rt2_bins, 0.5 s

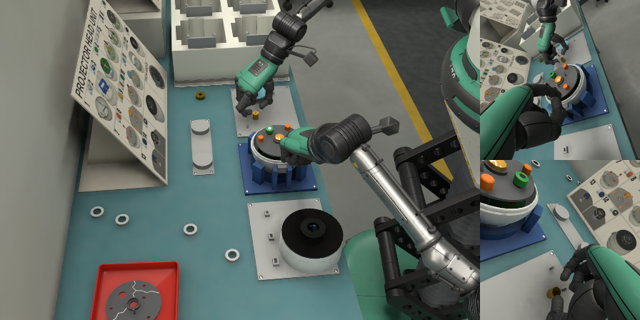R 507 -157 826, 0 0 -100, 78 62 0, 12, tips 17 28 106, 17 66 108, 6 43 74, -10 41 66, -21 39 59. L 403 138 928, 3 -4 -100, -43 90 -5, 0, tips 33 -78 95, 29 -110 122, 5 -40 64, -10 -37 59, -22 -38 55. Base. Camera 502 860 1672, 3 -71 -71, -100 -4 0

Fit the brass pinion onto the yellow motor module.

0 128 128 119 128 128 128 230 128 131 128 128 125 129 128 128 128 128 128 128 128 128 128 128 128 128 128 128 128 255 128 128 128 128 128 128 128 128 128 128 128 128 128 128 128 128 128 128
